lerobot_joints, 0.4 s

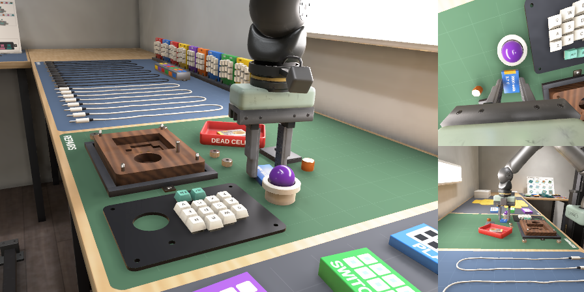R joints 100 46 27 96 -27 45 -52, 124 -544 19, 0 0 -100, 15 99 0, 35. Torso joints 482. Base. Camera -315 -247 235, 84 -42 -34, -43 -90 3
{"j1.pos": 100.3, "j2.pos": 45.7, "j3.pos": 26.9, "j4.pos": 96.1, "j5.pos": -27.5, "j6.pos": 44.9, "j7.pos": -51.8, "grip.pos": 32, "t1.pos": 482.2, "forward.pos": 0.0, "left.pos": 0.0, "turn_left.pos": 0.0}

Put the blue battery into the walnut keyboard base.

{"j1.pos": 100.2, "j2.pos": 44.0, "j3.pos": 26.6, "j4.pos": 96.2, "j5.pos": -25.8, "j6.pos": 46.1, "j7.pos": -49.9, "grip.pos": 0, "t1.pos": 482.3, "forward.pos": -0.1, "left.pos": 0.0, "turn_left.pos": 0.0}
